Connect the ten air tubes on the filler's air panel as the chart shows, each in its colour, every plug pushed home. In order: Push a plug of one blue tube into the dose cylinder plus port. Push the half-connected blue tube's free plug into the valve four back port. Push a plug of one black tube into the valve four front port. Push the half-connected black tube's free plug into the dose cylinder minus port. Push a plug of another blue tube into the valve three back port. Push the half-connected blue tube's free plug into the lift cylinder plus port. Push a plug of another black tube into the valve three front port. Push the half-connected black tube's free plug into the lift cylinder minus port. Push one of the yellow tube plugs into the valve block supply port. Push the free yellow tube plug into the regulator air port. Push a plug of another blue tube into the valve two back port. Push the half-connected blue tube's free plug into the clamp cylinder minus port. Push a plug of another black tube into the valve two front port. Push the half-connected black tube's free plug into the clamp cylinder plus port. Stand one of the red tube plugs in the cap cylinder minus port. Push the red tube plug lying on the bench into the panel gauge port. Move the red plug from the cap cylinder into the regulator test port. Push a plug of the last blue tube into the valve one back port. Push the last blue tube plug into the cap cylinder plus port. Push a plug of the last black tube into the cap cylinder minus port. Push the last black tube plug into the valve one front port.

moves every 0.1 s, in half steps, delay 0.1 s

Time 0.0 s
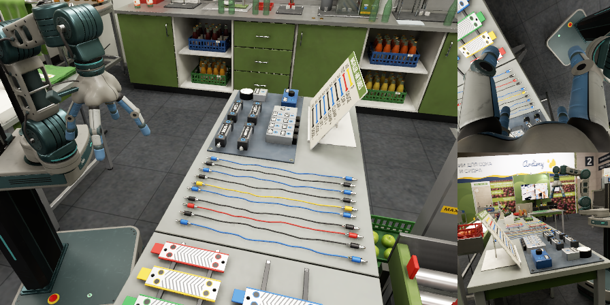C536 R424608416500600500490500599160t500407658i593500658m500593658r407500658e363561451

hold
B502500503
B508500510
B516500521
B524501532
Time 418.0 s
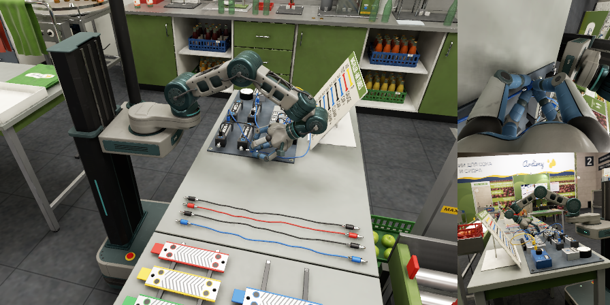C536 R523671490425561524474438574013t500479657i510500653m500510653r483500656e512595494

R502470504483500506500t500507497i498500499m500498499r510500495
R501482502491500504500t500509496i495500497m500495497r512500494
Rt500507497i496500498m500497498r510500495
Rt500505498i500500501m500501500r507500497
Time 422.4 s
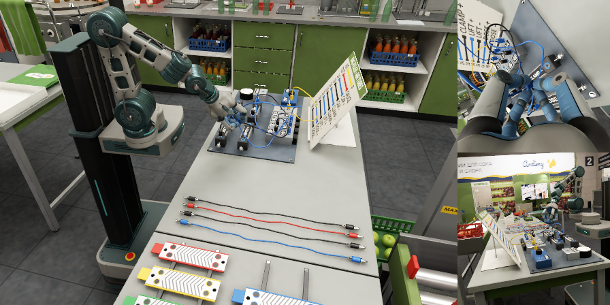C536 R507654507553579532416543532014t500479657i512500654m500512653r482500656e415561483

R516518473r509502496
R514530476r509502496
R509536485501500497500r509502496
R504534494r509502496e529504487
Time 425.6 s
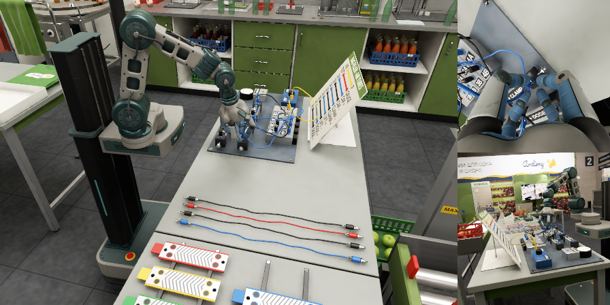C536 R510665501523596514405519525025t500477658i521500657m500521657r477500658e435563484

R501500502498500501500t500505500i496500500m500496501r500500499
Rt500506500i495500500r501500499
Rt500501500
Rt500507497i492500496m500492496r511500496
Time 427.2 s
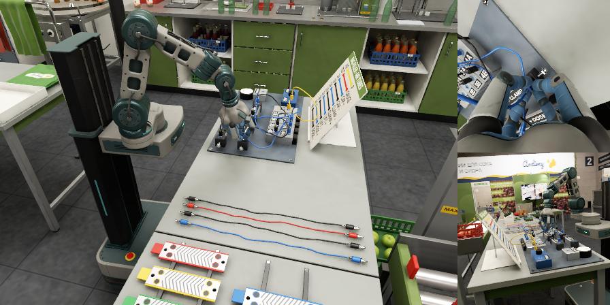C536 R511667502524596513405520525007t500483656i508500653m500510654r480500657e437563484

Rr528500484
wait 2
R497516499
hold
R496518500
hold
R496518500
hold
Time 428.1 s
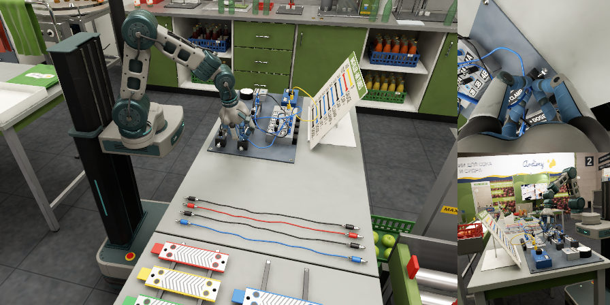C536 R511667502524596514405520525007t500484656i508500653m500510654r481500657e437563484

hold
R496512500t500515492i485500490m500484490r526500486
R496506500t500506497i497500497m500496497r514500493
R496504500t500496500i510500502m500509502r501500499
Rt500493501i515500504m500514504r496500501
Rt500493501r496500501
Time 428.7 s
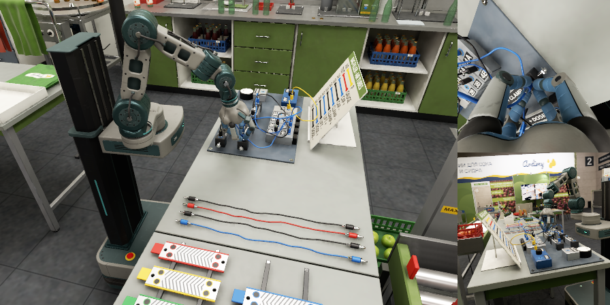C536 R510667502523596513405519525018t500479657i515500655m500516655r478500657e437563484

Rt500495501
Rt500498501r497500500
R500496500500502500500t500497500i505500500m500505500r496500500
R500476500500510500500t500498500i504500500m500504500
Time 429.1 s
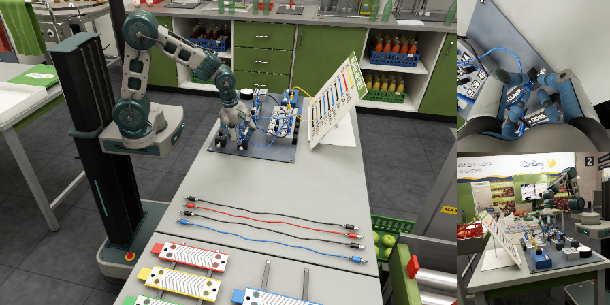C536 R510667502522597513405519526031t500474658i524500657m500524658r475500657e437563484

R501452502500520500500
R501428502498538505500
R503416501496552511500
R506422499498560514500
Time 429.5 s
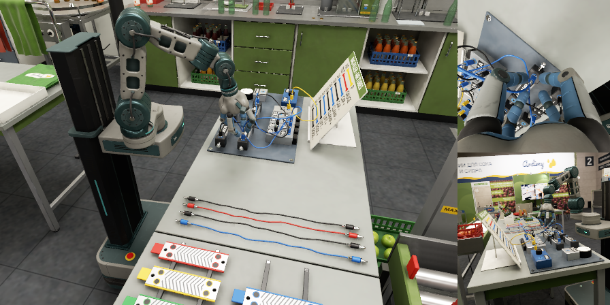C536 R510653501522597506414516549035t500473658i527500657m500527657r473500658e431562484

R507434497498564516500
R511448491500568515500
R513460485500568515500
R517470479503566516500
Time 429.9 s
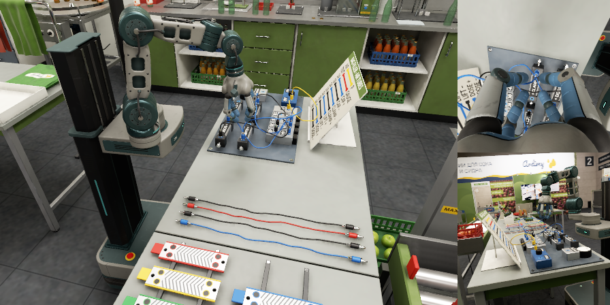C536 R512641499512599498446508584035t500473658i527500657m500527657r473500658e435562485

R522478475505566515500
R524484470507566515500
R524490465508566512500
R528496459509566511500
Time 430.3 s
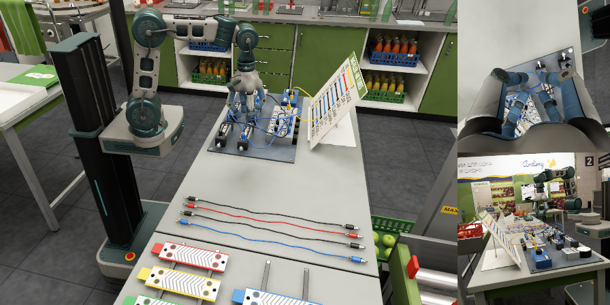C536 R516637493501600499492501600035t500473658i527500657m500527657r473500658e445563485

R531498456511566510500e548518474
R533502450515566509500
R532506444516566506500
R536510442518564505500
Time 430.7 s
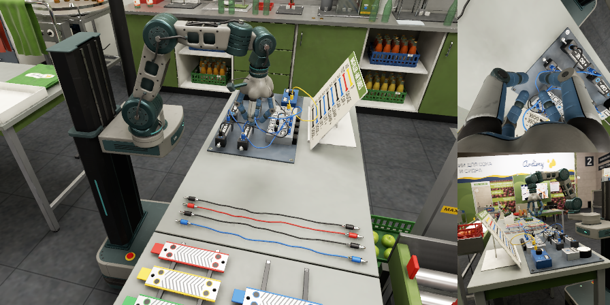C536 R523637483496599510541493591035t500473658i527500657m500527657r473500658e456566479

R537512442520564504500
R538514437521566502500
R540514432522566499500
R540514427520564495500
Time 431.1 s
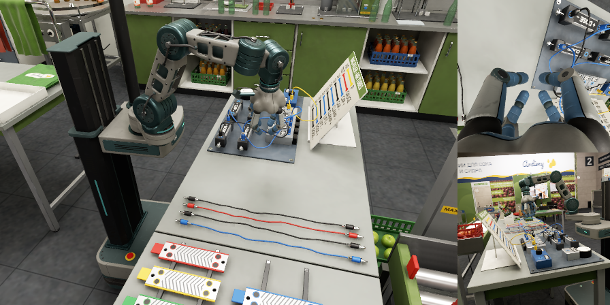C536 R532640470503597525578482560035t500473658i527500657m500527657r473500658e467569472

R543516424519564494500
R543516419520566491500
R545518419521564488500
R546518416519564485500
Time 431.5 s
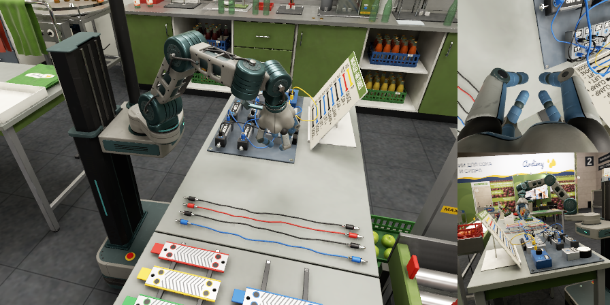C536 R542644454522592534595472514035t500473658i527500657m500527657r473500658e471575462

R547516413516564482500
R548516411515564480500
R549516408514564476500
R550518405511564475500
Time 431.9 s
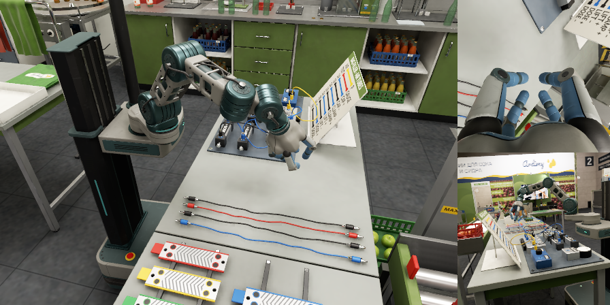C536 R554647436549583528586461466035t500473658i527500657m500527657r473500658e469578455

R549516404506564473500
R551516403503564472500
R551516403500564471500
R549518404497562473500
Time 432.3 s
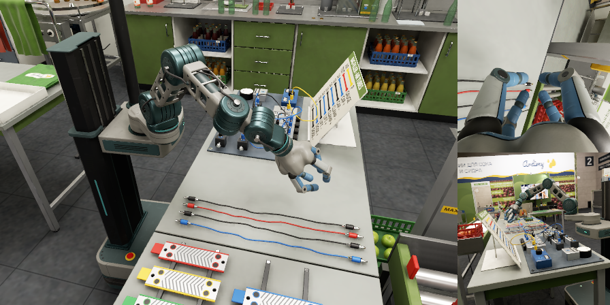C536 R566650415572570504552450431035t500473658i527500657m500527657r473500658e470579454

R546518407495556474500
R539518417494538481500
R533518428494518487500
R526522445
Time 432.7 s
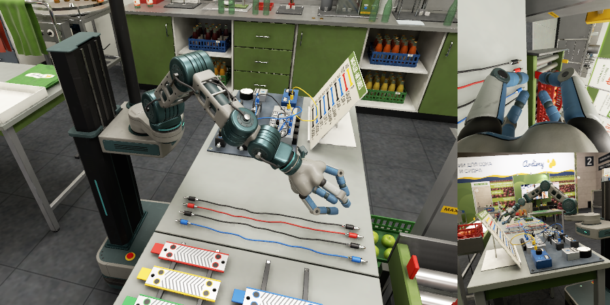C536 R575654397579559482524443421035t500473658i527500657m500527657r473500658e476586451

R516526462497502497500
R507518481
hold
hold
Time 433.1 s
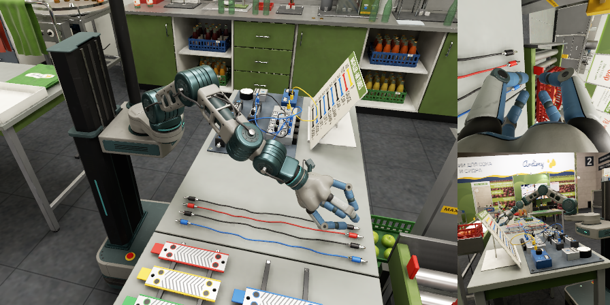C536 R577658391579558480523442422035t500473658i527500657m500527657r473500658e478591448

R501500502
hold
hold
R511508515500504500500
R522518530500508500500
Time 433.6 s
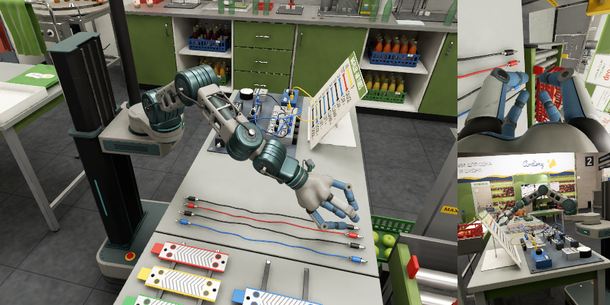C536 R577658392579558480522442422035t500473658i527500657m500527657r473500658e479591449

R534528542500510500500
R536536541500514500500
R534544537500518500500
R529548531499518498500
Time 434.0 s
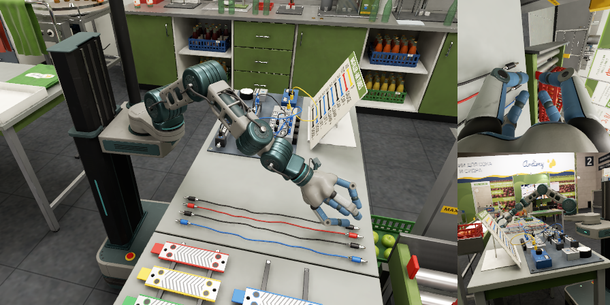C536 R584664400577557473515442420035t500473658i527500657m500527657r473500658e487590456

R520548520
R510546507500504500500
R504534500
R503524501
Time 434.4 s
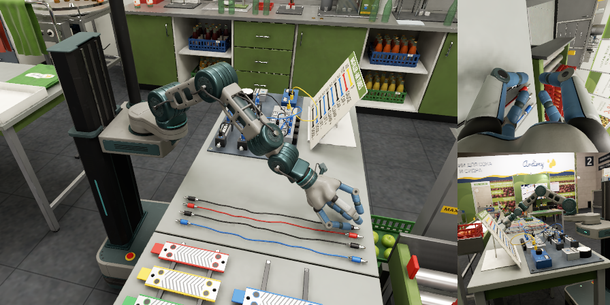C536 R588674403576557468510442419035t500473658i527500657m500527657r473500658e492595457

R501514502500492500500
R499504498500482500500
R497500497500478500500
R497500499500480500500t500501500r501500500
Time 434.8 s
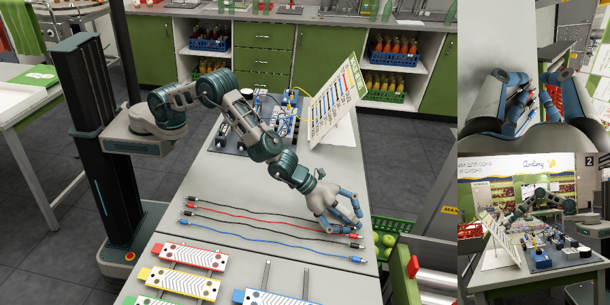C536 R588677403578557474516442420035t500473658i527500657m500527657r473500657e490598453

R500508500500488500500t500505498i493500497m500492497r508500497
R500514500t500510496i486500494m500485494r515500494
R500520500t500501499i498500499m500497499r502500499
R500520500t500503499i495500498m500495498r506500498
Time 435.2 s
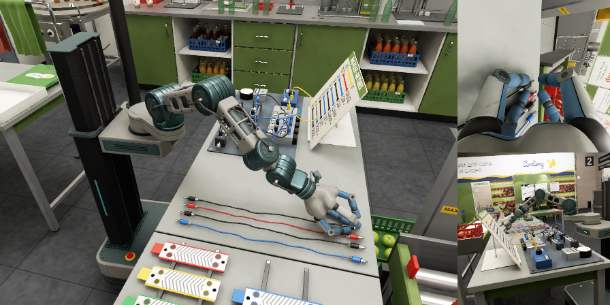C536 R588678403580557480522442422020t500480655i519500654m500518654r480500655e489600451

R499518498t500506498i491500496m500492496r511500495
Rt500507497i488500494m500488494r513500493
Ri490500496r513500494
R500504500t500507497m500495498
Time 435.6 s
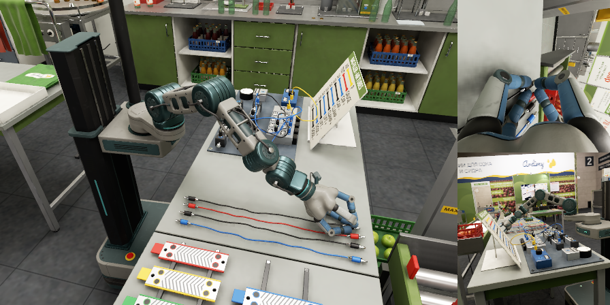C536 R588678403580557480522441422011t500481654i512500651m500511651r481500654e490601451

R500482500
R500472500
R500476500t500506498i499500500m500499500r511500495
Rt500502500i504500502m500504502r505500498
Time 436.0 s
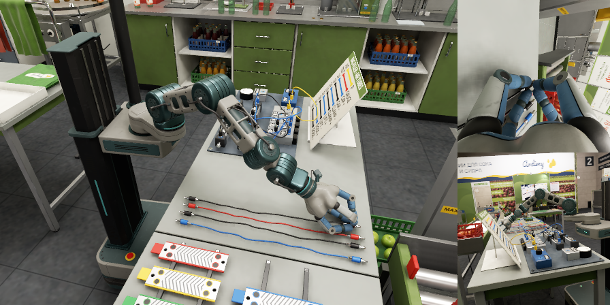C536 R588675403580557480522442422011t500481655i511500651m500511651r481500655e489598452

Rt500501500i506500503m500505503r503500499
hold
hold
R499484503t500504499i500500501r504500499
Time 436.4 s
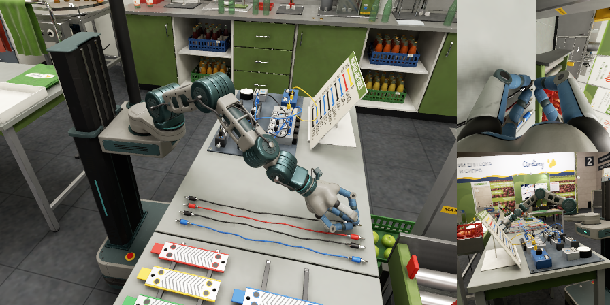C536 R588675403580557480522442422017t500479656i516500654m500515654r481500655e489598452

R498460510
R497432528499500498500
R494416546498498496500m500499500
R490410566499498494500t500505498i498500499m500497499r507500497e467426550
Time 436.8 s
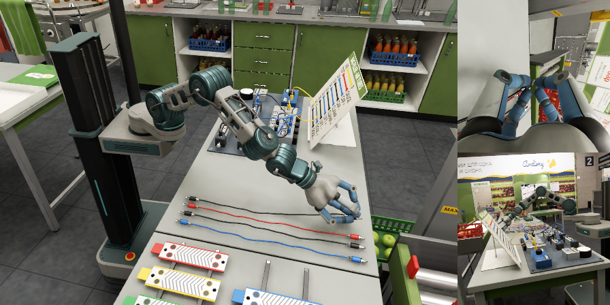C536 R587664407580556480521441422017t500479656i516500654m500516654r481500656e486588457

R488412580499500494500t500506497i496500498m500495498r509500496e463426558
R484418586t500508497i494500497m500494497r510500495
R480424592499500498500t500509496i493500496m500494496r512500494
R478430598500500500500t500510495i493500496m500494496r513500493
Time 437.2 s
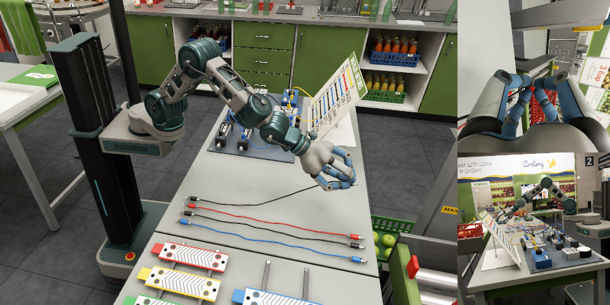C536 R584646424582553479519440422012t500480656i512500653m500511652r482500655e477573471

R477432600502500504500t500510495i493500496m500494497r514500493
R474436604501500508500
R472442604502498510500
R471446605502492510500
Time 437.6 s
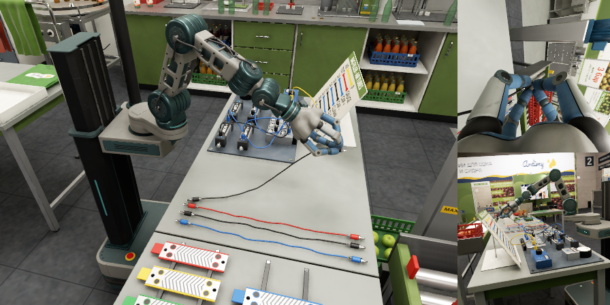C536 R578632445581555480521441422011t500480656i511500652m500510652r483500655e466563488

R466452605503484512500
R464456606504476514500
R463458609502470514500
R463464609501466517500
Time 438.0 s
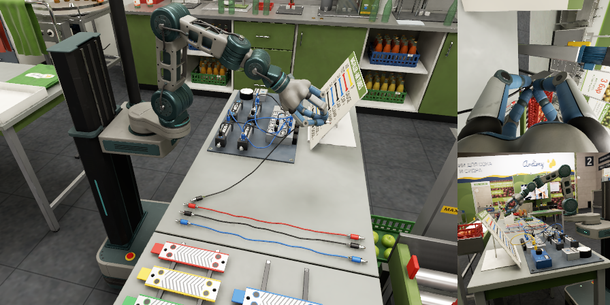C536 R570622468578562491536444425010t500480656i511500652m500510652r483500655e453561497

R462470611500464520500
R461474609498460521500
R460480612497456523500
R460488612495452528500
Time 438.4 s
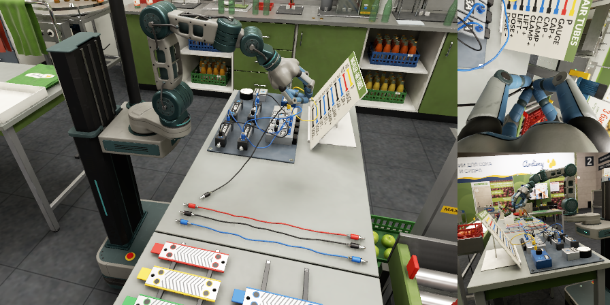C536 R561616492569572511561450439011t500480656i511500652m500510652r483500655e447561500

R460494612492448530500
R463504609488444532500
R467512602484442533500
R474520593478442534500
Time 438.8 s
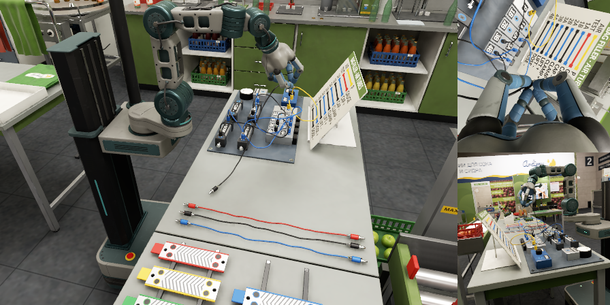C536 R552616515544586526588463472011t500480656i511500652m500510652r483500655e455561501

R479526584475444531500
R484532577471444528500
R489538568468444526500
R496536554470452520500
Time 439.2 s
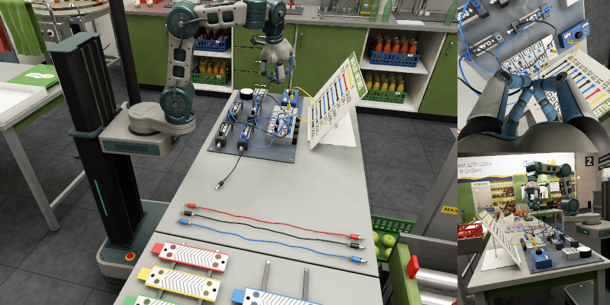C536 R547622532515597519597482516011t500480656i511500652m500510652r483500655e472563508

R499530538475464513500
R502524528478470510500e524510529
R503522525477470508500e522512534
R504522523478474505500e520510555
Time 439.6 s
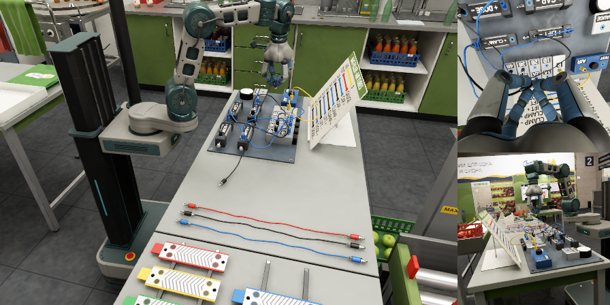C536 R546628540501600503590497544011t500480656i511500652m500510652r483500655e478565515

R503522521482476504500e520506574
R503524516481478502500
R503528516479478503500
R504532518475472503500
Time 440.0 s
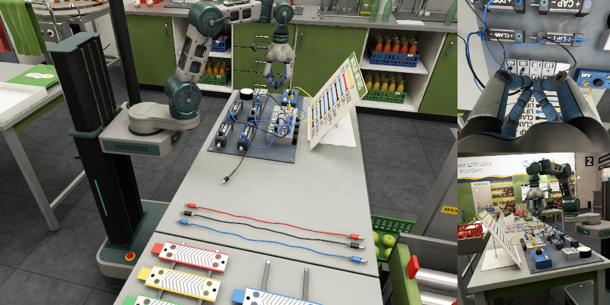C536 R547632543499600491580506559011t500480656i511500652m500510652r483500655e483567531

R511544519465460500500
R517556519457452497500
R520558515456450494500
R521550508461452491500
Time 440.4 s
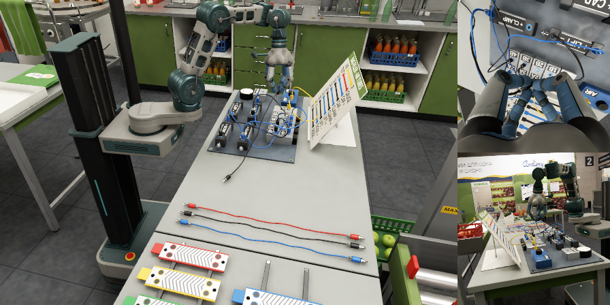C536 R550642547505595468559523577011t500480656i511500652m500510652r483500655e486570548

R521542504467456491500
R517534503474462490500
R512524501481468491500
R506514499488478492500
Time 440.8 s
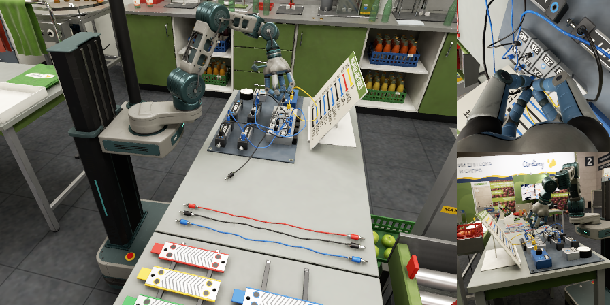C536 R555650548523585452536538585011t500480656i511500652m500510652r483500655e484570552

R502506499t500509496i496500498m500496498r512500494
R500502500499496498500t500505498i502500501m500502501r506500497
Rt500503499i504500502m500505502r503500499
hold
